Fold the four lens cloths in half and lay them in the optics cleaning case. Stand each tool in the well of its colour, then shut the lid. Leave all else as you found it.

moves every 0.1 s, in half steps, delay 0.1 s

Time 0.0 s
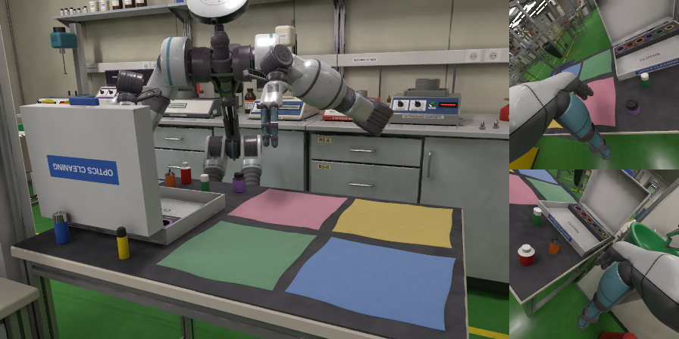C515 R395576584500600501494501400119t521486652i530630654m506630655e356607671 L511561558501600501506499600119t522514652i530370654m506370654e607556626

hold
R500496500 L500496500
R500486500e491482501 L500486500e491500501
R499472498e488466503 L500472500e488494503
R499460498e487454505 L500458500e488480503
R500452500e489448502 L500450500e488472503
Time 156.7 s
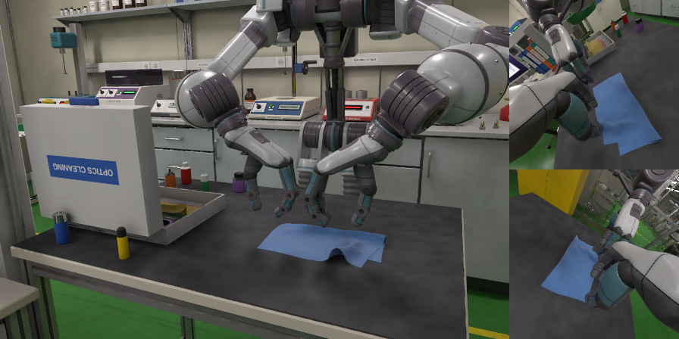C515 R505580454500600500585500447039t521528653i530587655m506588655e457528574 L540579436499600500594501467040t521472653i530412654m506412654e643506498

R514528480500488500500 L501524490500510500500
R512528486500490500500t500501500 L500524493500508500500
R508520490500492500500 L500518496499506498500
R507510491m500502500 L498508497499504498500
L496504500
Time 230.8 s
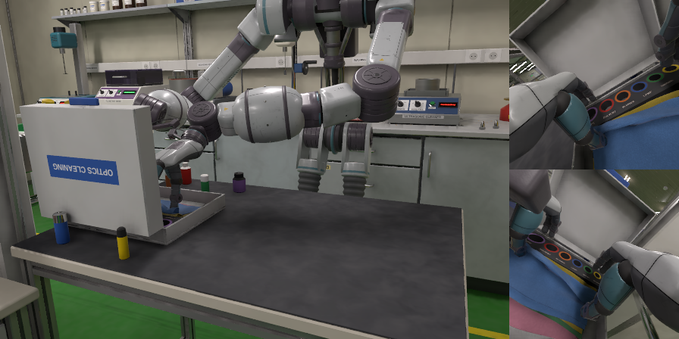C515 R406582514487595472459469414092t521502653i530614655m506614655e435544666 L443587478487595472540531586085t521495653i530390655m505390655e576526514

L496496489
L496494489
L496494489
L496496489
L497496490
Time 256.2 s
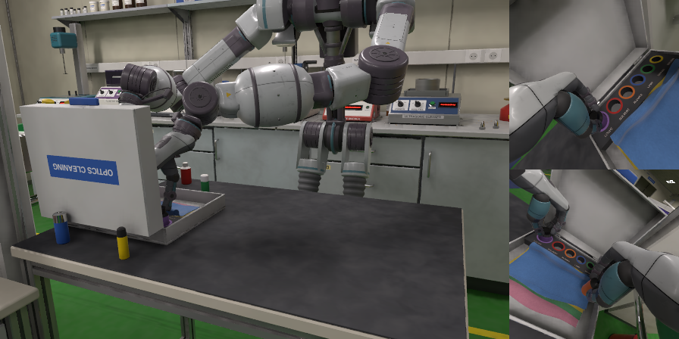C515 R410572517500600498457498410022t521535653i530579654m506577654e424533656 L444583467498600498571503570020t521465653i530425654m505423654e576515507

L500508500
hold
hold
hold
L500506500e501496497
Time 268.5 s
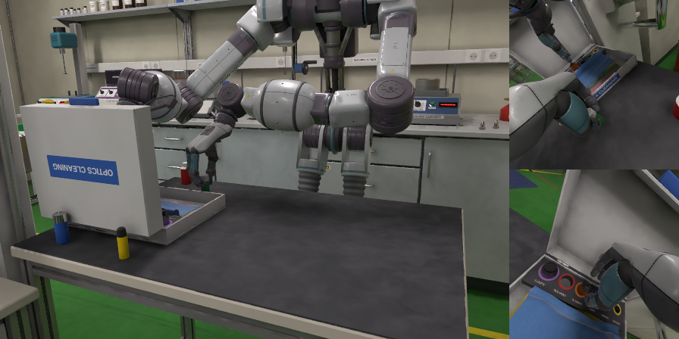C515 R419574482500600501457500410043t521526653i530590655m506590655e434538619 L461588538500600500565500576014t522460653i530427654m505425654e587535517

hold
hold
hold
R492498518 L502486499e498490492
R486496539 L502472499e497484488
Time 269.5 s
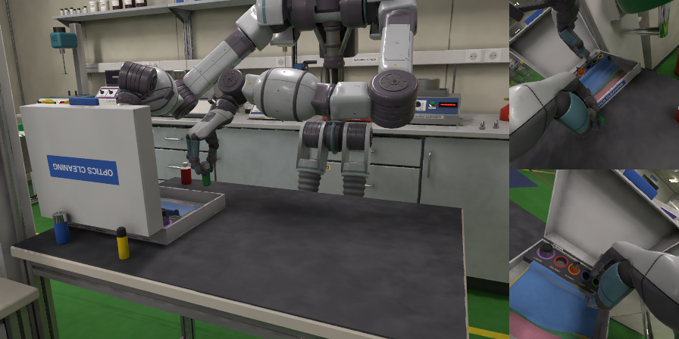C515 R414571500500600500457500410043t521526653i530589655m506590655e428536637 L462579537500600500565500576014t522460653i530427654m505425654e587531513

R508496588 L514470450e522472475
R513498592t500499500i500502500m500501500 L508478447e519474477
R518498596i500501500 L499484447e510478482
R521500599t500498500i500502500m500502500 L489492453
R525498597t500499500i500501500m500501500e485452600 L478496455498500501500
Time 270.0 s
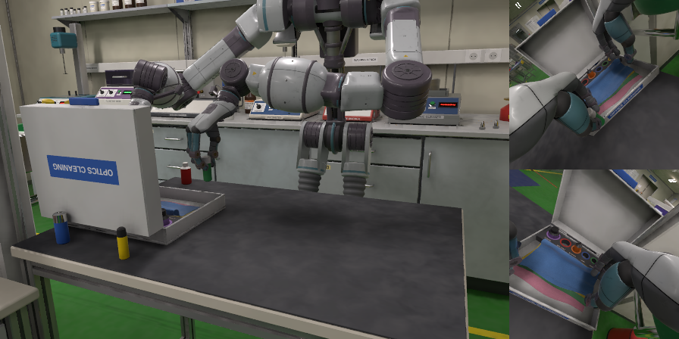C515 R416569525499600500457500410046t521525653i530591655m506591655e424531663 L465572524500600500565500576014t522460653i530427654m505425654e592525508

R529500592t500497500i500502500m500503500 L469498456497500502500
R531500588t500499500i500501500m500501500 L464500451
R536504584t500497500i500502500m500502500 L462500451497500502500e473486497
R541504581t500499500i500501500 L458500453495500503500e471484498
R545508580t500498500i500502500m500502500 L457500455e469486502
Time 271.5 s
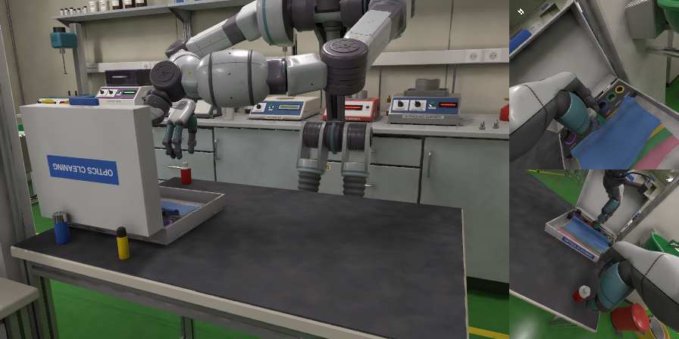C515 R441574578500600500457500410058t521519653i530597655m506597655e422495711 L419571496499600497565503576014t521461653i530427654m506425654e555510515

L428498489e426468544
L439504487e434484549
L444504484e437486551
L452508486e445488549
L464512491
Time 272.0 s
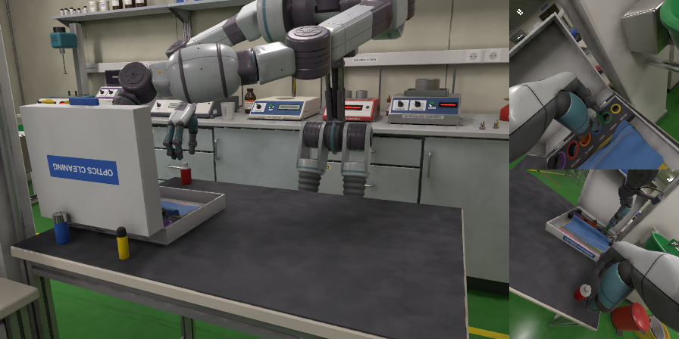C515 R441575578500600500457500410058t521519653i530597655m506597655e422495711 L403571492499600497565503576014t521461653i530427654m506425654e535500527

L478514494
L488514495
R500500500 L495518499
L497518499
L497516499
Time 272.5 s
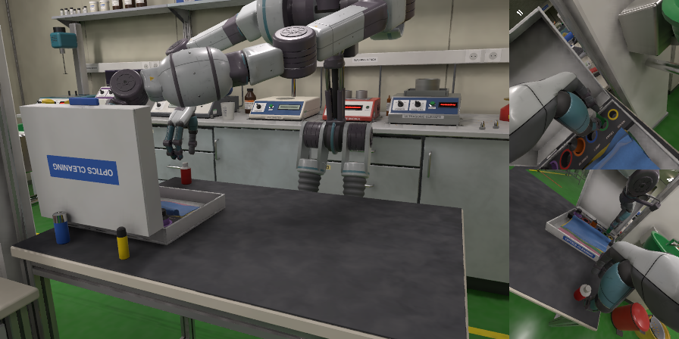C515 R441575578500600500457500410058t521519653i530597655m506597655e422495711 L398576491498600497565504576014t521461653i530427654m506425654e527500536

L497510499
L497504499t502489497
L500502500
hold
hold
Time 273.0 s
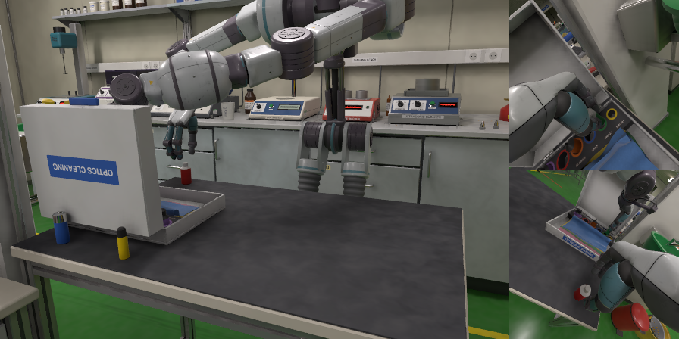C515 R441575578500600500457500410058t521519653i530597655m506597655e422495712 L397578491498600496565504576014t522461653i530427654m506425654e526500537

R500506500
R500514500t500501500i500499500 L501500497502502499500
R499524498 L502502496502506499500
R500530500m500499500 L501504495502508499500
R502530499 L503506494504508500500
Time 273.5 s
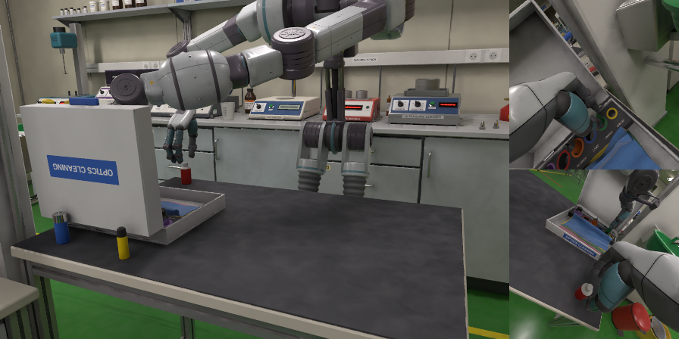C515 R441579578500600500457500410057t521520653i530596655m506597655e423497711 L397578490498600497567503574014t522461653i530427654m506425654e526500537

R501528497t500502500i500498500m500498500 L502504496504508500500
R500528500t500503500i500497500 L504502495502506499500
R500526500t500501500i500498500m500498500 L502502499502504499500
R500524500t500502500i500498500
R500522500t500505499i500496499m500498499 L500500500
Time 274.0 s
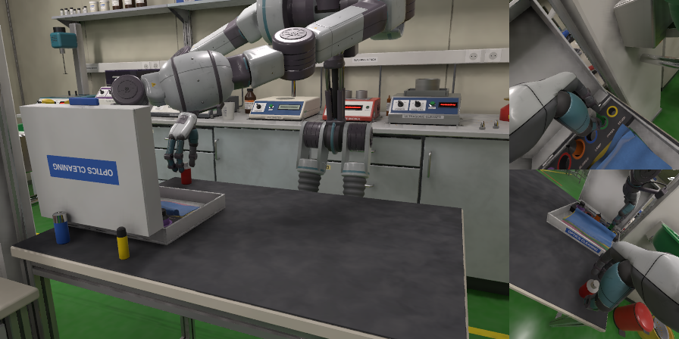C515 R441586578500600500457500410052t521522653i530594655m506594655e426503711 L398579489499600500571501571014t522461653i530427654m506425654e527501537

R500518500t500503500i500498500m500498500
R500512500t500503500i500497500m500498500
Rt500499500i500501500m500499500
hold
Rt500501500i500498500m500498500
Rt500504500i500496500m500495500
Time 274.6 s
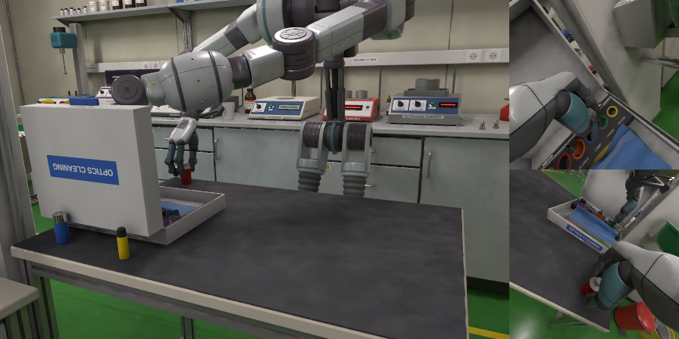C515 R441589578500600500457500410047t522524653i530592654m506592654e427507711 L398579489499600500571501571014t522461653i530427654m506425654e527501537

Ri500496500
Rt500504500i500495500m500495500
Rt500503500i500496500m500495500
Rt500503500i500496500m500495500
Rt500503500i500495500m500495500
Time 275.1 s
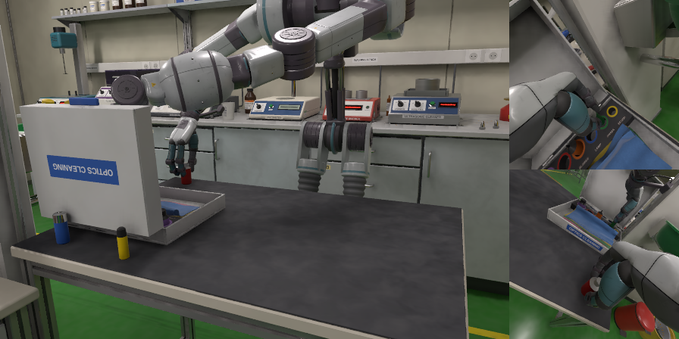C515 R441589578500600500457500410037t522529653i530586654m506586654e427507712 L398579489499600500571501571014t522461653i530427654m506425654e527501537

Rt499504500m500495500
Rt499504500i500495500m500495500
Rt500499500i500501500m500495500
Rt500503499i500498499m500500499
Rt501508498i500496499m500500499
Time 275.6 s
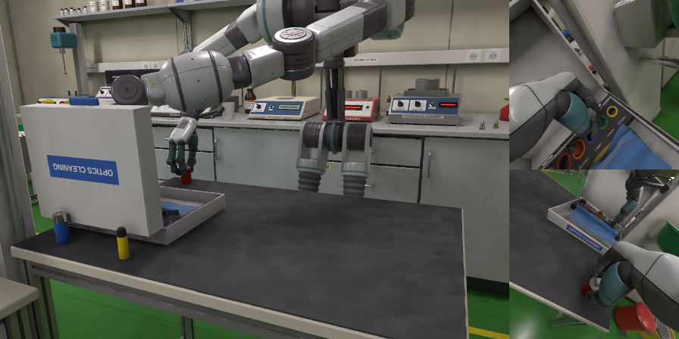C515 R441589578500600500457500410028t521531653i530581655m506578655e427507712 L398579489499600500571501571014t522461653i530427654m506425654e527501537

Rt501510498i500495499m500499499
hold
Ri500494499m500497499
Rt500507499
hold
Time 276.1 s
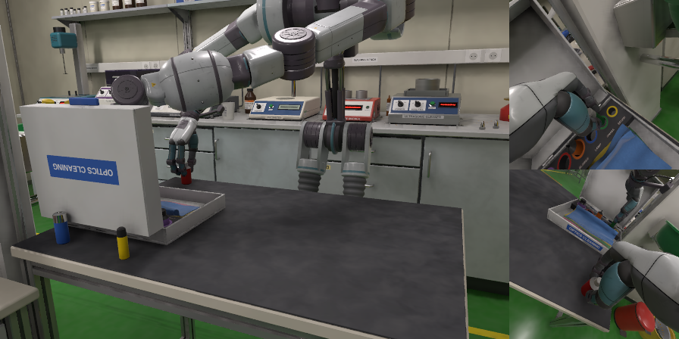C515 R441589578500600500457500410027t522533653i530581655m506579654e427507712 L398579489499600500571501571014t522461653i530427654m506425654e526501537

hold
L500504500
L500506500
L501510502
L500510500
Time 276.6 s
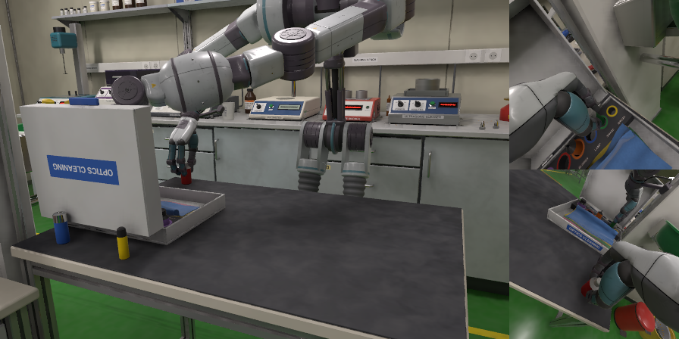C515 R441589578500600500457500410027t521533653i530580655m506579654e427507712 L398579489499600500571501571014t522461653i530427654m506425654e526501537

Rt501509498 L500512500
L500512500
L500516500
Rt501509498i499494498 L500516500
L500516500
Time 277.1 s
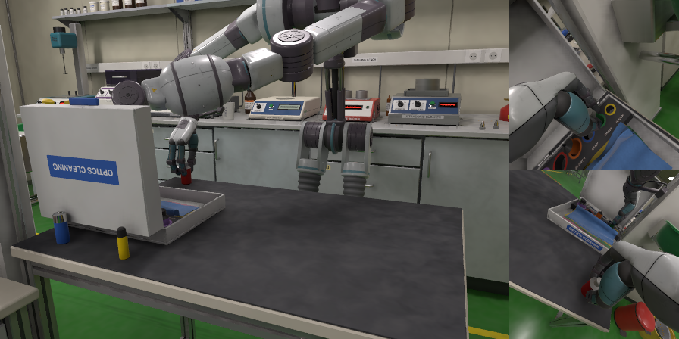C515 R441589578500600500457500410026t521533653i530580655m506579654e427507712 L398583489499600500571501571014t522461653i530427654m506425654e525502539

L500512500
Rt501510498 L500508500e496494505
Ri500493498m500497499 L500506500e496490500
L500502500
hold
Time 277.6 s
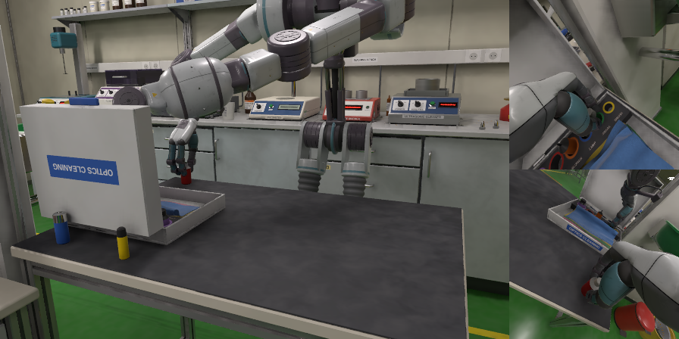C515 R441589578500600500457500410026t521533653i530580654m506579654e427507712 L398586489499600500571501571014t522461653i530427654m506425654e524501541

Rt501511498
hold
Lt501491498i499505499m500504499
Lt500497499i500502499m500501499
Lt500501500i500500499m500499500
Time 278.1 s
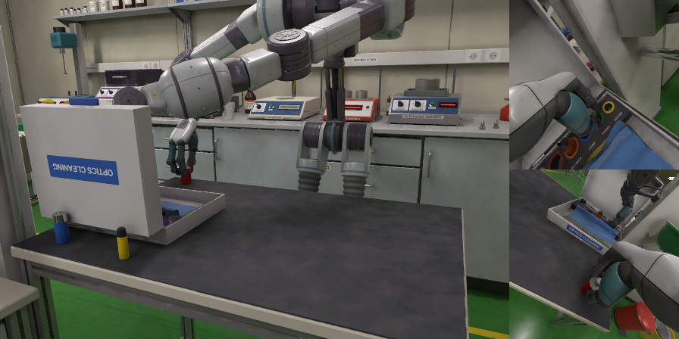C515 R441589578500600500457500410026t521533653i530580654m506579654e427507712 L398586489499600500571501571014t522461653i530427655m506425654e524501541

Li500499500
Lt500501500i500499500m500499500
Li500499500m500499500
Lt500503500i500497500m500497500
Lt500507500i500491500m500492500
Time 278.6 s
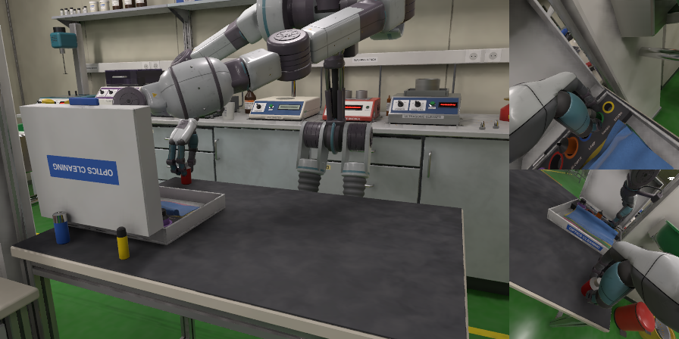C515 R441589578500600500457500410026t521533653i530580654m506579654e427507712 L398586489499600500571501571018t522463653i530425654m506423655e524501541

Li500490500m500492500
Lt500503500i500493500m500495500
hold
hold
hold
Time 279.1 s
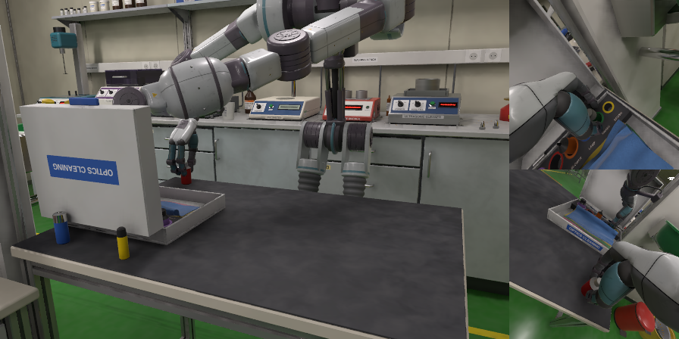C515 R441589578500600500457500410026t521533653i530580654m506579654e427507712 L398586489499600500571501571033t521469653i530415654m506415655e524501541

L500490500
L500478500
L499468498
L502464499
L506460503
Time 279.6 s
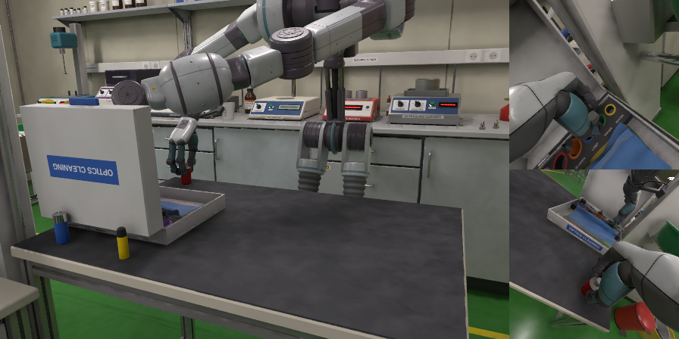C515 R441589578500600500457500410026t521533653i530580654m506579654e427507712 L398581489499600500571501571033t521469653i530415654m506415655e525500538

L515462510
L517470513
L516478511
L509486507
hold
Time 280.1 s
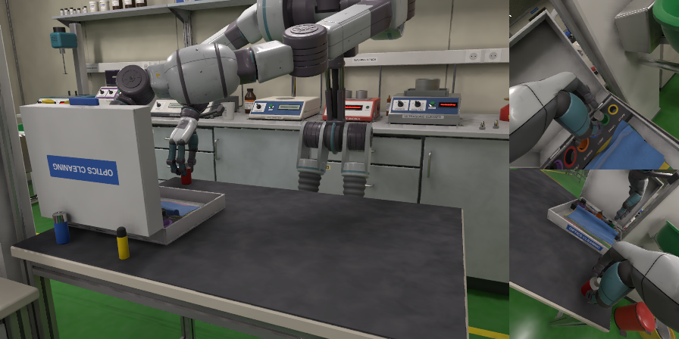C515 R441589578500600500457500410026t521533653i530580654m506579654e427507712 L402573492499600499571501571033t521469653i530415654m506415655e533499528

hold
hold
L508498502e511494487
L520494507
L537490508
